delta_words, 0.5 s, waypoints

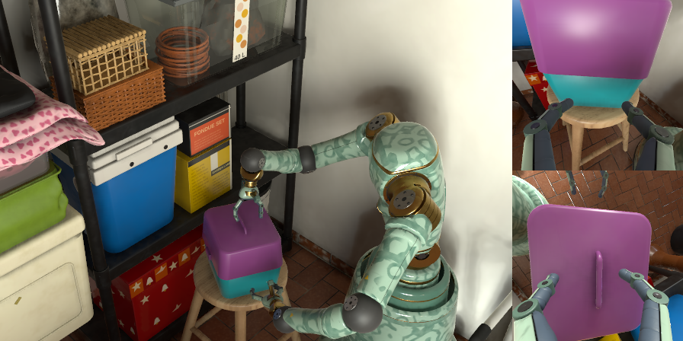R -13 1097 1267, -9 95 -29, -90 -20 -39, 61, tips 0 -45 95, 0 27 97. L 37 1228 1122, -31 32 90, 94 0 33, 49, tips 0 31 96, 0 -30 97. Camera 1779, 1 59 81, 100 -1 0

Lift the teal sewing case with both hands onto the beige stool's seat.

R right 21 up 57 away 62 tipnear 11 cw 2 tipleft 13 close 18t500518502i500500500 L right 23 up 16 near 31 tipaway 0 open 1t500501500i500500500
